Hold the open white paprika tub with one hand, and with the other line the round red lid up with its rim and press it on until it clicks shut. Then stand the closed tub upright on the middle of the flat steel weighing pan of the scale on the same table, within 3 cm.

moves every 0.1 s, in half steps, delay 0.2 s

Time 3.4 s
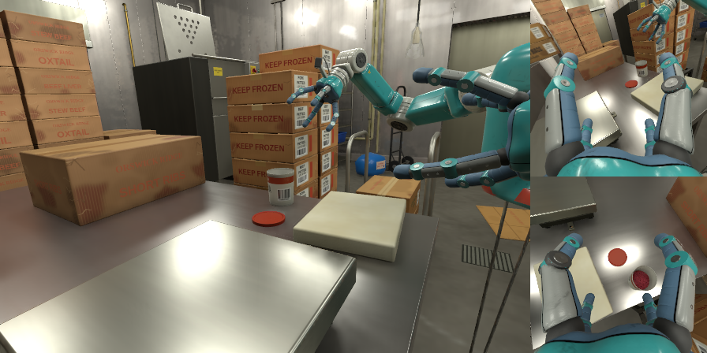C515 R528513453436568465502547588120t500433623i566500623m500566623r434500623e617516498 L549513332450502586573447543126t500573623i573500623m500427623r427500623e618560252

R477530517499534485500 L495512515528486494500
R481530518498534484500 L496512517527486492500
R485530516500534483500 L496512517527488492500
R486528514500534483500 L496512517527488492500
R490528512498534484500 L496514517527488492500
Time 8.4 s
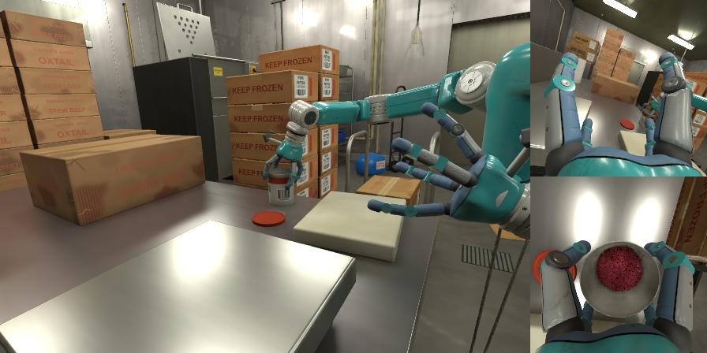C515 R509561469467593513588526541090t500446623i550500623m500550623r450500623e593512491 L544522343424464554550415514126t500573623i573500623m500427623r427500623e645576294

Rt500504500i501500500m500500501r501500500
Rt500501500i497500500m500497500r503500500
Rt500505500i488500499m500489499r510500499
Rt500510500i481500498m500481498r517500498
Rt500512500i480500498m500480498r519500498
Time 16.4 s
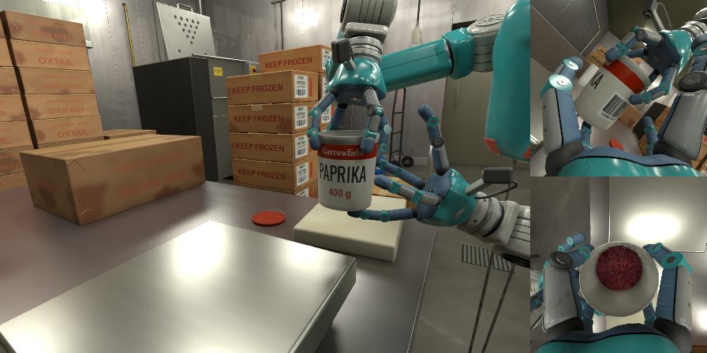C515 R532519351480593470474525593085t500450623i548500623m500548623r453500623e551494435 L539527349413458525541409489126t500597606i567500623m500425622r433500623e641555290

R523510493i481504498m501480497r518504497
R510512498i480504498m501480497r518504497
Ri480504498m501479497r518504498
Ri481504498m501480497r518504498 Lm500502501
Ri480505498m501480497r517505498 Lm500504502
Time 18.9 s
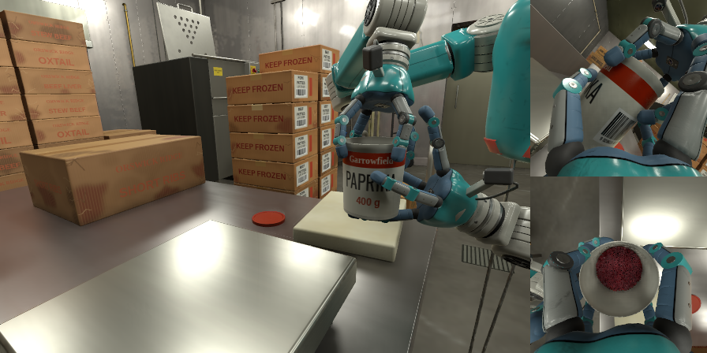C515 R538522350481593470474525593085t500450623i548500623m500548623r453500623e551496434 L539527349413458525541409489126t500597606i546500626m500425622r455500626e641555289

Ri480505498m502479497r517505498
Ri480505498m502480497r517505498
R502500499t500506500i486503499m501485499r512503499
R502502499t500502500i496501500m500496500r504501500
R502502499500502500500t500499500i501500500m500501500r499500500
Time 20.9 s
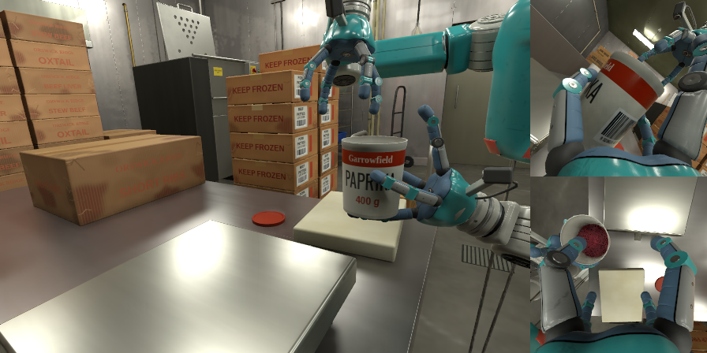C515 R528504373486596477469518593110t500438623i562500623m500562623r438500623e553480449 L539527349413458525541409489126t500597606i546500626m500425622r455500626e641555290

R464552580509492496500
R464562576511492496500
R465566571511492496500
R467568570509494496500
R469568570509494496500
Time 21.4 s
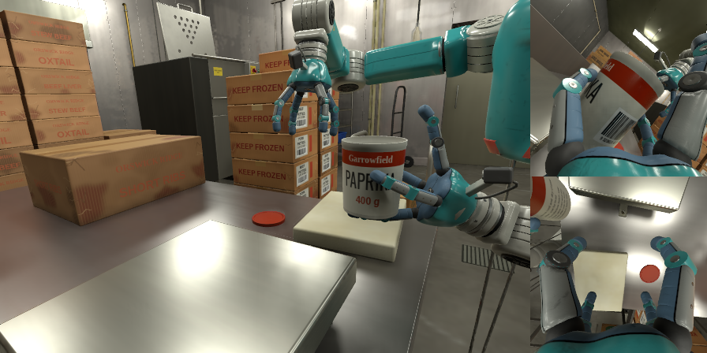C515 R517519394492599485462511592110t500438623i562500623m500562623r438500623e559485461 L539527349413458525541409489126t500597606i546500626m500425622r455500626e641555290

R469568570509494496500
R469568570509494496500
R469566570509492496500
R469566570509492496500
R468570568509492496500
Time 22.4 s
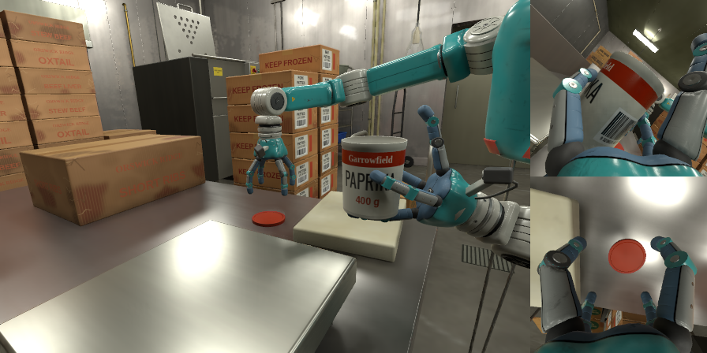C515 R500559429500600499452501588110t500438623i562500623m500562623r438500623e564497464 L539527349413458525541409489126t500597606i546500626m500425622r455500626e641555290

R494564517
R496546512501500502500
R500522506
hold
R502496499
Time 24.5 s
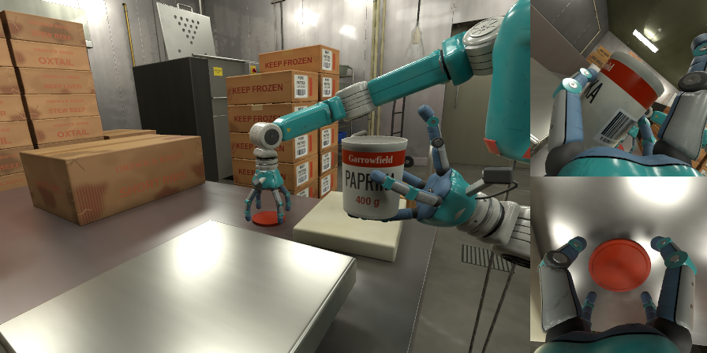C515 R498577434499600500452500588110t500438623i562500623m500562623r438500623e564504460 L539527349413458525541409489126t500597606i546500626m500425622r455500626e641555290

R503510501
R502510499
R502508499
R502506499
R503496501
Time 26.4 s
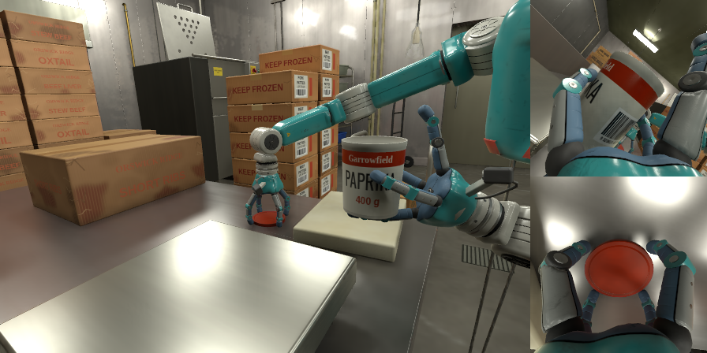C515 R498579435499600500452500588094t500446623i554500623m500553623r447500623e564506459 L539527349413458525541409489126t500597606i546500626m500425622r455500626e641555290

Rt500502500i496500500r505500500
Rt500516500i474500498m500475498r526500498
Rt500530495i455500489m500457489r544500489
R502488499t500536491i448500482m500449482r551500482
R501462497
R502432495t500535492i449500483
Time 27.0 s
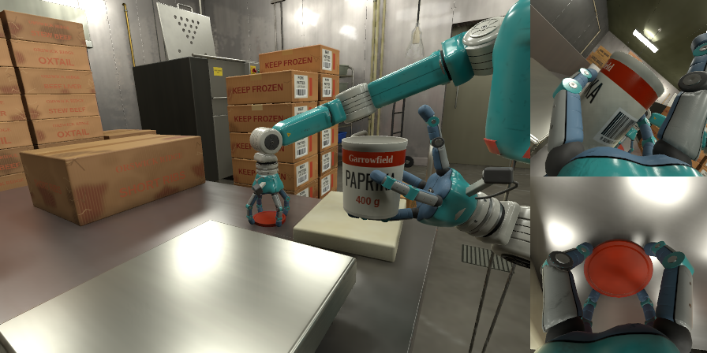C515 R498579435499600500452500588089t500449623i551500623m500550623r450500623e564505459 L539527349413458525541409489126t500597606i546500626m500425622r455500626e641555290

R504412494
R505404492
R507402489
R509402479
R519408461
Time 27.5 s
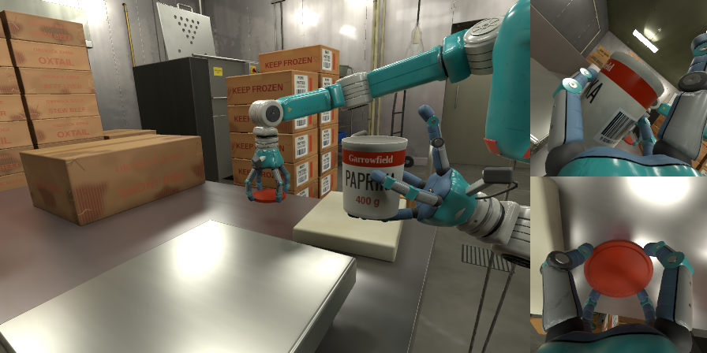C515 R499557433499600500452500588088t500449623i551500623m500550623r450500623e564495465 L539527349413458525541409489126t500597606i546500626m500425622r455500626e641555290

R528416444
R534426432
R536432424
R538436419
R538436419
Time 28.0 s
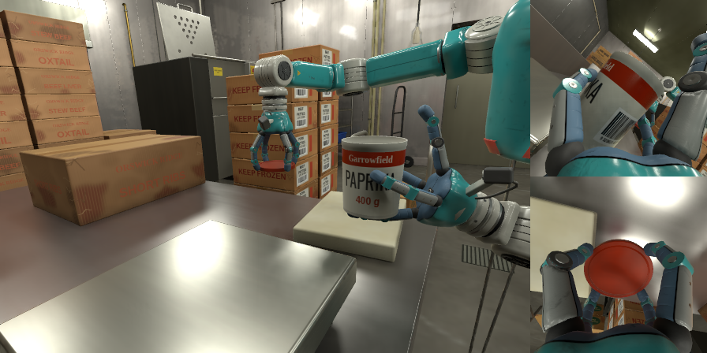C515 R507533415499600500452500588088t500449623i551500623m500550623r450500623e561486464 L539527349413458525541409489126t500597606i546500626m500425622r455500626e641555290

R538436419
R540436419e474470461
R540436419e476456460
R540436419e477444455 Le500500500
R539440417e480436452
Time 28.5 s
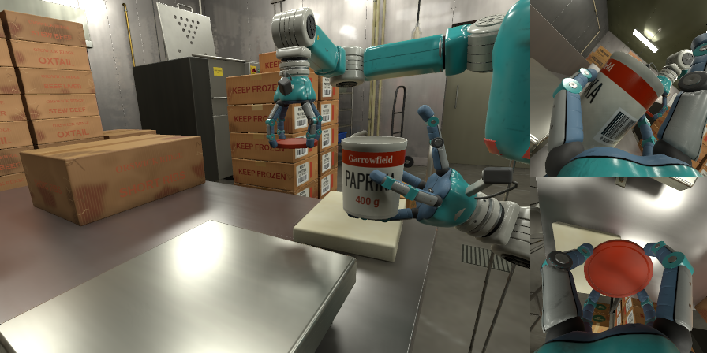C515 R517518395499600500452500588088t500449623i551500623m500550623r450500623e555479455 L539527349413458525541409489126t500597606i546500626m500425622r455500626e641555290

R541446416e481448445
R541452416e482460441 L502494499e499496498
R540464419e485460437
R538476419e487470438
R540490420
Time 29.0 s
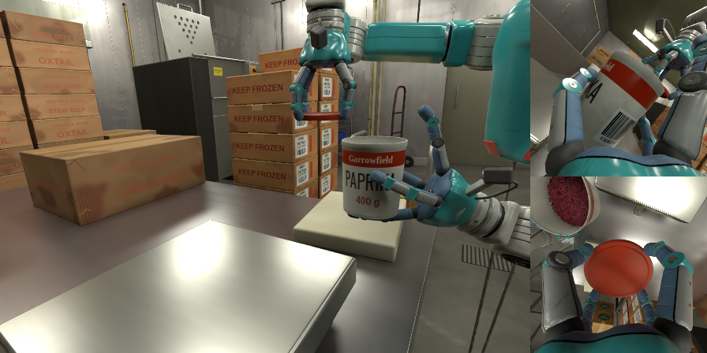C515 R527505372500600500452499588088t500449623i551500623m500550623r450500623e550464440 L539527349413458525541409489126t500597606i546500626m500425622r455500626e642555290

R540498420
R534504427
R527510443
R522516462
R512524481
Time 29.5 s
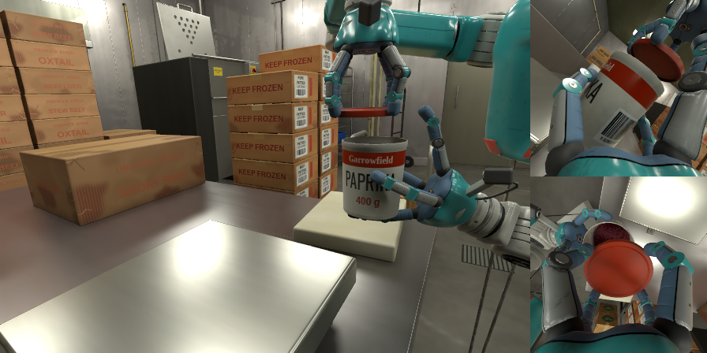C515 R537506352500600500452500588088t500449623i551500623m500550623r450500623e548463423 L539527349413458525541409489126t500597606i546500626m500425622r455500626e641555290

R504524494
hold
hold
R503498501 L503496501
hold
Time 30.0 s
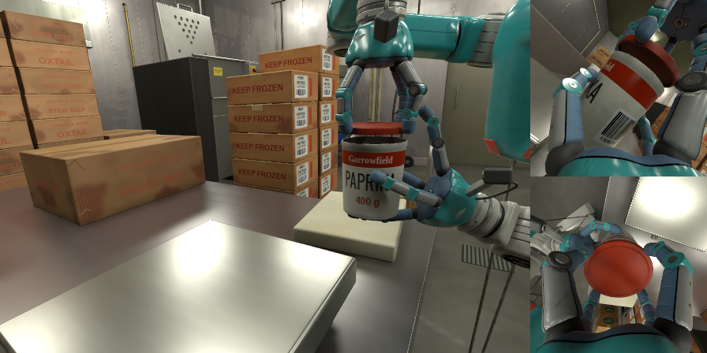C515 R538510350500600500452500588088t500449623i551500623m500550623r450500623e547466421 L539527349413458525541409489126t500597606i546500626m500425622r455500626e641555290

hold
hold
R503498501
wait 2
R495504504495500493500
R489510506493500488500
R491510505494500489500
R498508501495500493500
R506504498
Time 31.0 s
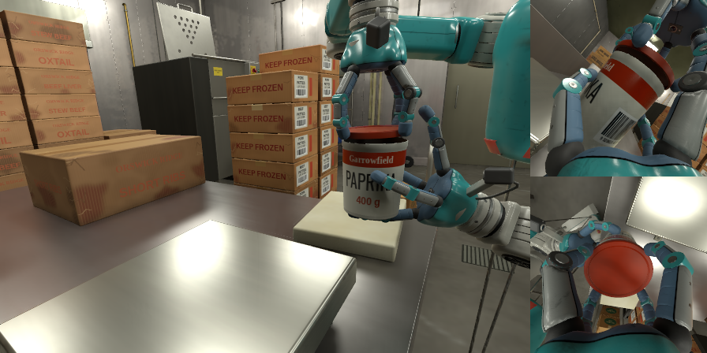C515 R536512351506600497452505588088t500449623i551500623m500550623r450500623e547469423 L539527350413458525541409489126t500597606i546500626m500425622r455500626e641555290

R512500498
R514498497
R514498497
R510500498502500506500
R508502499504498511500
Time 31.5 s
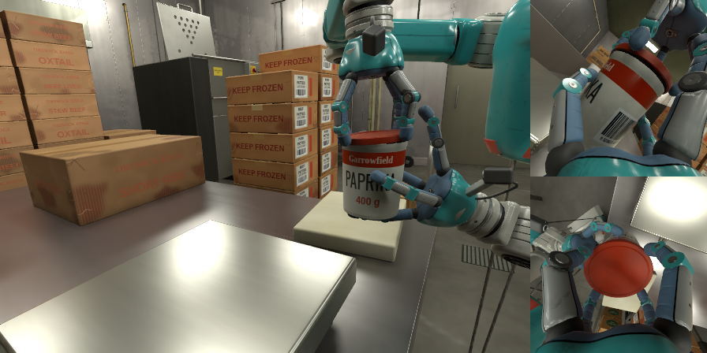C515 R538514350508600496453508588088t500449623i551500623m500550623r450500623e547469423 L539527349413458525541409489126t500597606i546500626m500425622r455500626e641555290

R506502498505498513500
R504502499504500509500
R503500501502500506500
hold
hold
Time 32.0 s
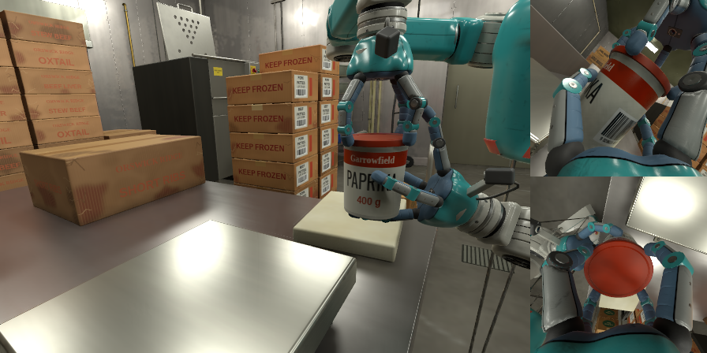C515 R538515350499600499452500588088t500449623i551500623m500550623r450500623e547468422 L539527349413458525541409489126t500597606i546500626m500425622r455500626e641555290

hold
Ri449501482r550501482
Ri449501482r550501482
R502502499i449501482m501450482r550501482
R500508500i449501482m501450482r550501482
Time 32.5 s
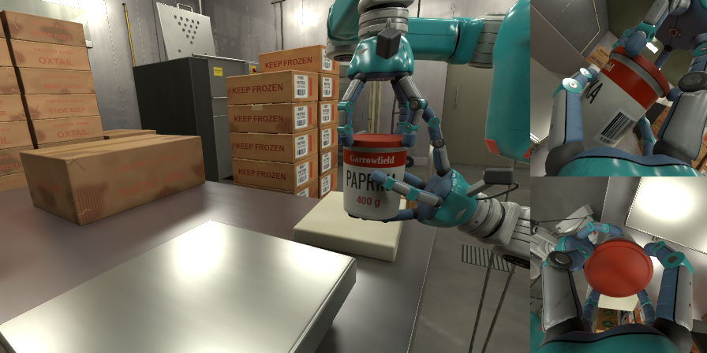C515 R538515350499600499452500588088t500449623i551500623m500550623r450500623e547468422 L539527349413458525541409489126t500597606i546500626m500425622r455500626e641555290

R501512502i450501482m501450482r550501482
R499514503i450501483m501450483r550501483
R499514503i450501483m501450483r550501483
Ri450501483m501450483r550501483
R501510502i450501483m501450483r550501483
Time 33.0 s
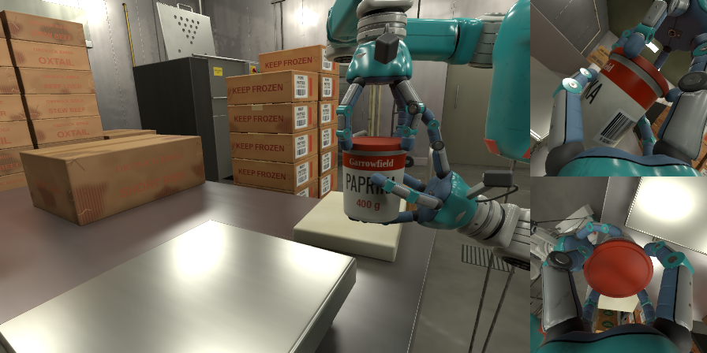C515 R538516350499600499452501588088t500449623i551500623m500550623r450500623e547469422 L539528349413458525540409489126t500597606i546500626m500424622r455500626e642555289

Ri450501483m501450483r550501483
Ri450501483m501450483r550501483
Ri450501483m501450483r550501483
Ri450501483m501450483r550501483
R501514502i450501483m501450483r550501483
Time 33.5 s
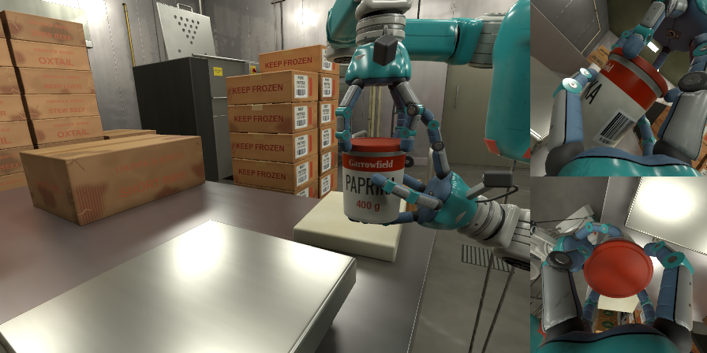C515 R538516350499600498452501588088t500449623i551500623m500550623r450500623e547469422 L539528349413458525540409489126t500597606i546500626m500424621r455500626e642555289

R501520502i450502483m501450483r550501483
R501524502i450502483m501450483r550502483 Lm500502501
Lm500504502
Lm500507503
Lm500511505
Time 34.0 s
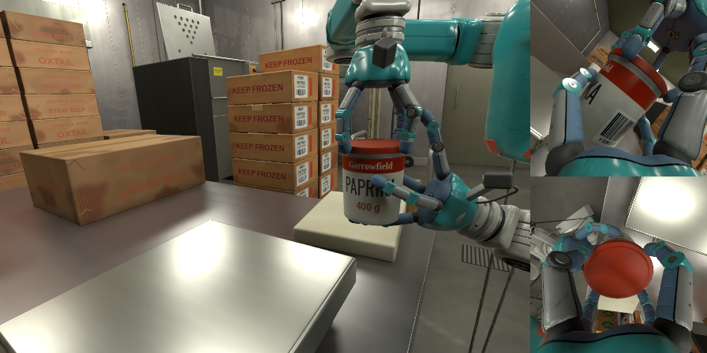C515 R538517350499600498452501588088t500449623i551500623m500550623r450500623e547470422 L539529349413459525540409489126t500597606i546500626m500421620r455500626e642555289

hold
hold
hold
R503526503
R503532503
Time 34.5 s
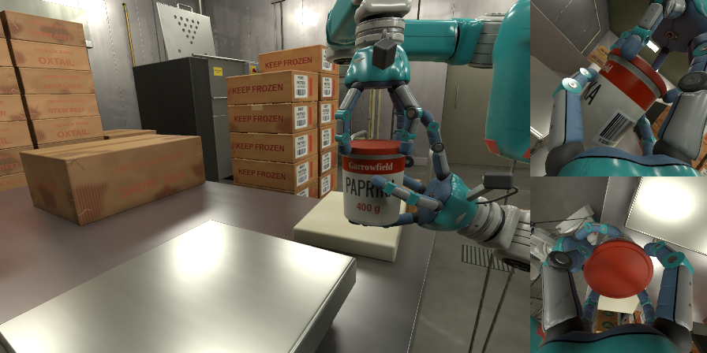C515 R538517350499600498452501588088t500449623i551500623m500550623r450500623e547470422 L539529349413458525540409489126t500597606i546500626m500422620r455500626e642555289

hold
hold
hold
hold
hold
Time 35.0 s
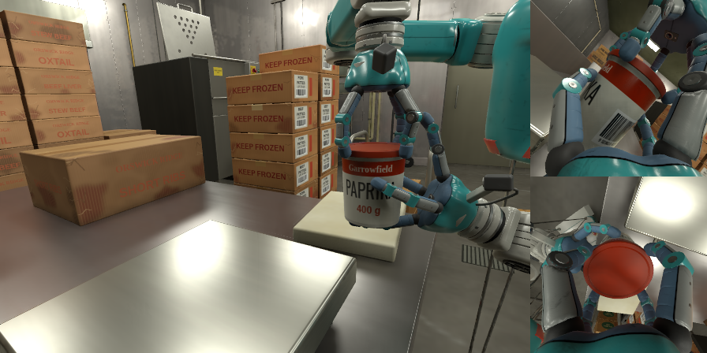C515 R538518350499600498452501588088t500449623i551500623m500550623r450500623e547470422 L540530349413459526540409489126t500597606i546500626m500421620r455500626e642555289

R501508502
R501494502
R503484503
R503482503
R501488502
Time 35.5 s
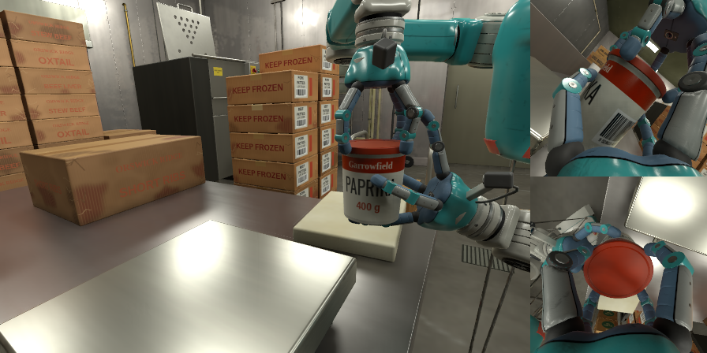C515 R538515350499600499452501588088t500449623i551500623m500550623r450500623e547469422 L539527349413458525541409489126t500597606i546500626m500423621r455500626e641555290

R500494500
Lm500509504
hold
Lm500509504
hold
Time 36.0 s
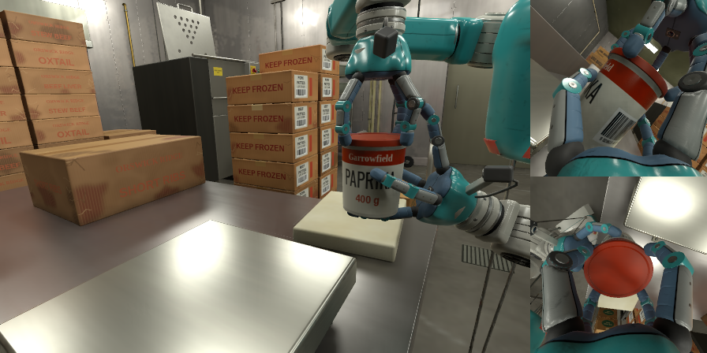C515 R538514350499600499452500588088t500449623i551500623m500550623r450500623e547468422 L539527350413457525541409489126t500597606i546500626m500424622r455500626e641555290

Lm500509504
Lm500510504
hold
hold
hold
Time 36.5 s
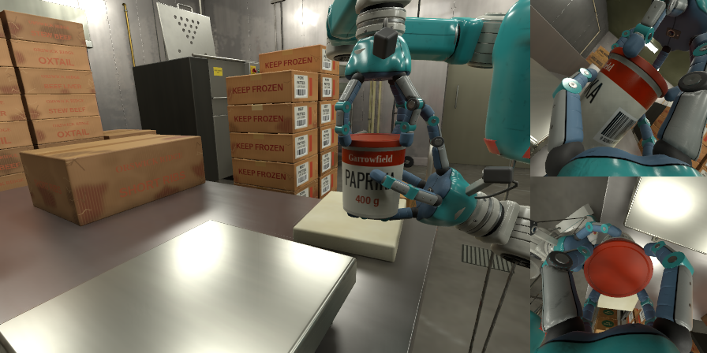C515 R538515350499600499452500588088t500449623i551500623m500550623r450500623e547468422 L539527349413458525541409489126t500597606i546500626m500424622r455500626e641555290

Rt500514499i469500495m500470495r531500495
Rt500487500i511500500m500507501r489500500
Rt500484498i514500498m500509500r486500499
Rt500482497i517500497m500510500r484500498
Rt500488498i512500498m500509499r488500498
R503498501t500495500i505500500m500507500r494500500
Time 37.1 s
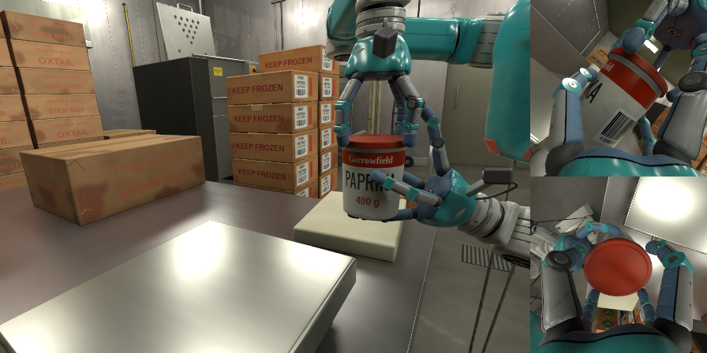C515 R538514350499600499452500588106t500436622i560500623m500556624r441500623e547468422 L539528349413458525541409489126t500597606i546500626m500424622r455500626e641555290

Rt500501502i500500501m500505500r499500501
Rt500505502m500505500
Ri498500501m500505500
Rt500503501m500505500
Ri499500501m500505499
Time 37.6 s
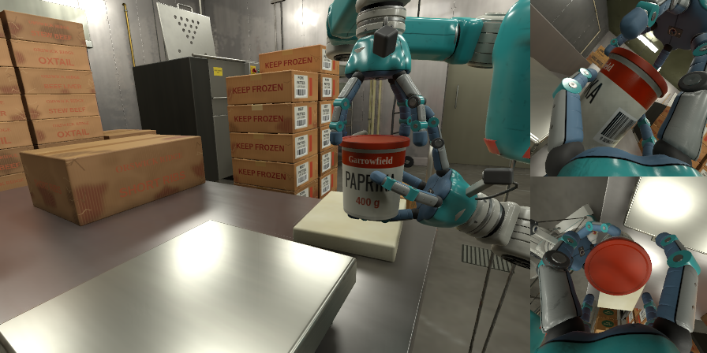C515 R538514350499600499452500588122t500433623i567500623m500568623r433500623e547468422 L539527349413458525541409489126t500597606i546500626m500424622r455500626e641555290

Rm500506498
R503498501497500499500m500506498
R501500502487500494500m500504499
R499504503476500488500
R500506504472500483500
R500506504470500483500
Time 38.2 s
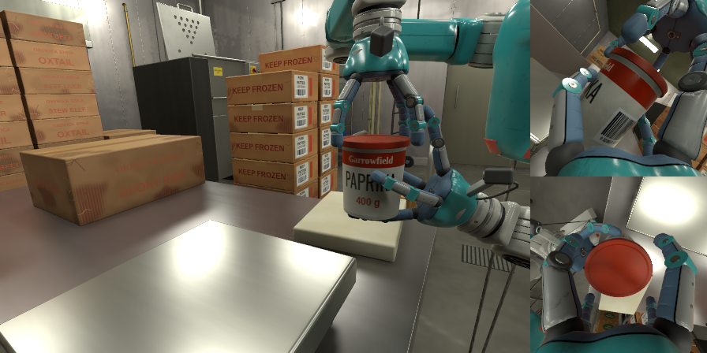C515 R537515350505599487452514587126t500433623i566500623m500576622r433500623e547471426 L539527349413458525541409489126t500597606i546500626m500424622r455500626e641555290

R499506503470500484500
R500506504472500483500
R500506504472500483500
R500506504470500484500
R500508504470500484500
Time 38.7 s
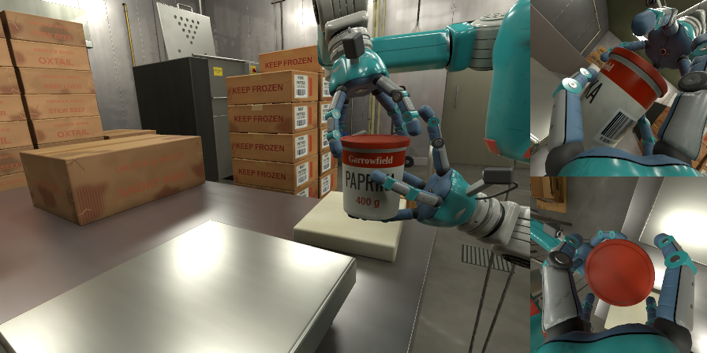C515 R537517350519591463456541580126t500433623i566500623m500576622r433500623e549481438 L539527349413458525541409489126t500597606i546500626m500424622r455500626e641555290

R501508504473500485500
R503504501484498491500
R502498499
R502496499500500500500
hold
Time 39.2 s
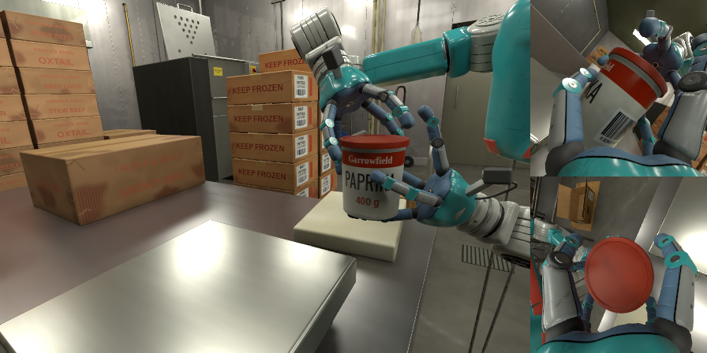C515 R537518351529580447461560570126t500433623i566500623m500576622r433500623e552489443 L539527349413458525541409489126t500597606i546500626m500424622r455500626e641555290

Ri494500500r508500501
Ri481500503r519500503
Ri481500503r519500503
Ri482500501r518500501
Ri483500500r516500500
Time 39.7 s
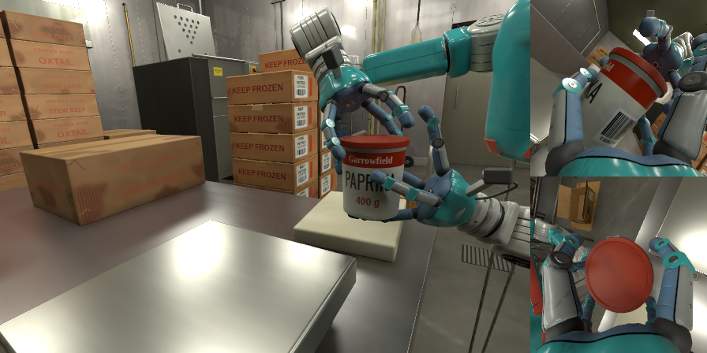C515 R537518351529580448461560570126t500433623i553500626m500576622r448500625e552489443 L539527349413458525541409489126t500597606i546500626m500424622r455500626e641555290

Ri482500499r517500500
Ri481500498r518500499
Rr518500498
hold
hold
hold
R502496499
R504496499
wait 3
Li491500499m500505502r509500499
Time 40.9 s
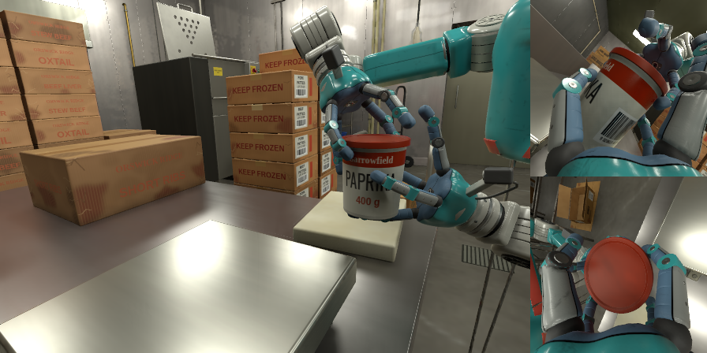C515 R537518350529580448461560570126t500434624i547500626m500576622r453500626e552489443 L539527349413458525541409489126t500597606i546500626m500424622r455500626e641555290

R502496499500502500500 L500500500t500501500i499500500m500500501r500500501
R502496499500504500500 Lt500501500i501500500m500501500r499500500
L503500501t500499500m500501500r499500500
R503498501500502500500 L503498501t500497501
R499496503500504500500 L504500500t500495503i501500500r499500500
R483492506498508501500 L523500493t500495503i503500500r497500500
R465490509498510501500 L544500487
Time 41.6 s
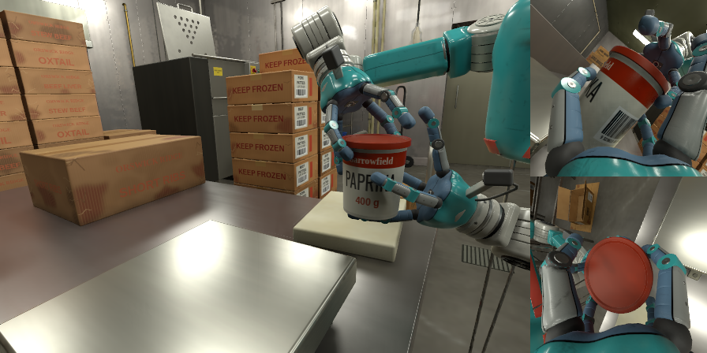C515 R537519350527580447464560572126t500434624i547500626m500576622r453500626e552489444 L539528349413458525541409489126t500595607i548500626m500424622r453500626e641555289

R459494505500518500500 L562502483t500494505i507500500m500502501r492500500
R461498493500524500500 L569502480t500487510i515500499m500505501r484500499
R463502486500532500500 L562502483t500484511i515500498m500505501r484500498
R464504479501536502500 L544500487t500485508i512500497m500504500r487500497
R465506477501538502500 L524498495t500490505i507500498m500502500
